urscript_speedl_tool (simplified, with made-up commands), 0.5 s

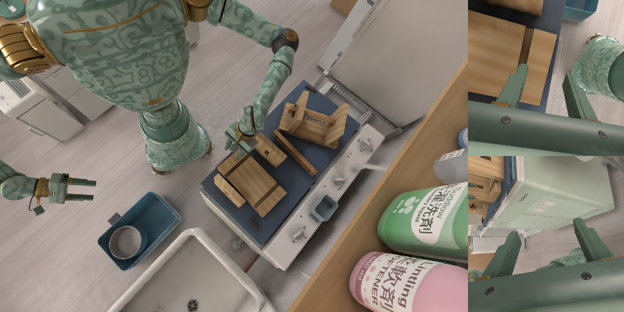R -470 870 118, 88 48 0, -40 73 -55, 70. L 55 812 263, -24 94 -24, -70 0 71, 47. Base. Camera 1776, 7 95 29, 100 -7 0

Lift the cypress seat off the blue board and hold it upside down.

right: speedl(in_tool([0.127, -0.160, 0.062, 0.52, -0.26, 0.37]), a=5)
right: rq_move(93)
left: speedl(in_tool([-0.006, -0.001, 0.005, -0.02, -0.01, 0.02]), a=5)
left: rq_move(145)
set_base([0.000, 0.000, 0.000])
